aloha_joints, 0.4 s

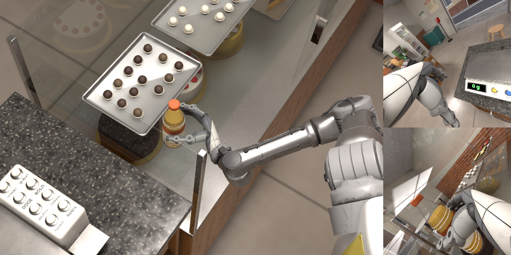R joints -33 41 -2 111 124 68 14, 329 -658 70, 91 -42 -7, -42 -91 0, 87, tips 10 0 134, 25 103 136, 7 104 136, -12 105 132. L joints 102 34 -77 87 -110 80 -104, 642 -54 395, 0 0 -100, -100 0 0, 104, tips 9 10 133, 25 -112 135, 6 -113 135, -11 -113 131. Torso joints 911. Camera 496 131 1422, -13 -49 -86, -98 20 4
[1.775, 0.601, -1.345, 1.515, -1.918, 1.400, -1.812, 1.00, 0.009, 0.010, 0.133, 0.025, -0.112, 0.135, 0.006, -0.113, 0.135, -0.011, -0.113, 0.131, -0.575, 0.722, -0.036, 1.936, 2.160, 1.180, 0.249, 0.84, 0.010, 0.000, 0.134, 0.025, 0.103, 0.136, 0.007, 0.104, 0.136, -0.012, 0.105, 0.132, 0.911]

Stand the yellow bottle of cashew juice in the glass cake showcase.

[1.775, 0.603, -1.344, 1.518, -1.919, 1.400, -1.810, 1.00, 0.009, 0.010, 0.133, 0.025, -0.112, 0.135, 0.006, -0.113, 0.135, -0.011, -0.113, 0.131, -0.661, 0.710, -0.055, 2.002, 2.111, 1.211, 0.285, 0.82, 0.010, -0.001, 0.134, 0.025, 0.101, 0.136, 0.007, 0.102, 0.136, -0.011, 0.102, 0.132, 0.911]
